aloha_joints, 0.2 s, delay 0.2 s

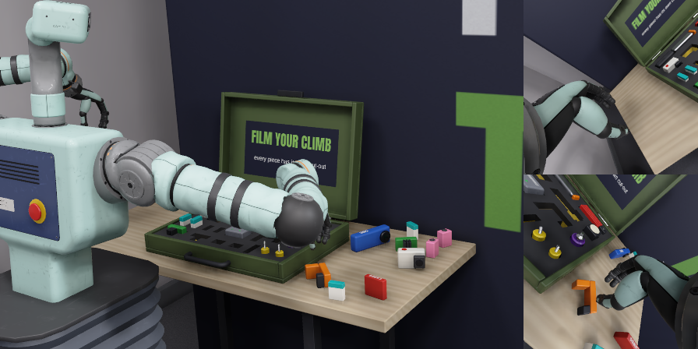R joints 14 78 -19 122 70 -68 60, 437 -346 99, 1 1 -100, 100 9 1, 25, tips 13 21 104, 17 58 105, 3 59 105. L joints 77 104 -52 130 109 -81 76, 415 311 311, 0 0 -100, -100 0 0, 44, tips 13 -11 105, 18 -68 106, 3 -68 106. Torso joints 281. Base. Camera -1005 -1298 780, 76 58 -29, 59 -81 -6
[1.336, 1.817, -0.912, 2.275, 1.898, -1.420, 1.326, 0.55, 0.013, -0.011, 0.105, 0.018, -0.068, 0.106, 0.003, -0.068, 0.106, 0.250, 1.361, -0.324, 2.134, 1.222, -1.188, 1.050, 0.32, 0.013, 0.021, 0.104, 0.017, 0.058, 0.105, 0.003, 0.059, 0.105, 0.281, 0.000, 0.000, 0.000]

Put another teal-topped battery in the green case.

[1.334, 1.813, -0.915, 2.274, 1.892, -1.420, 1.327, 0.55, 0.013, -0.011, 0.105, 0.018, -0.067, 0.106, 0.004, -0.067, 0.106, -0.138, 1.514, -0.115, 2.083, 1.253, -0.835, 0.755, 0.32, 0.013, 0.020, 0.105, 0.017, 0.058, 0.105, 0.003, 0.058, 0.105, 0.282, 0.000, 0.000, 0.000]
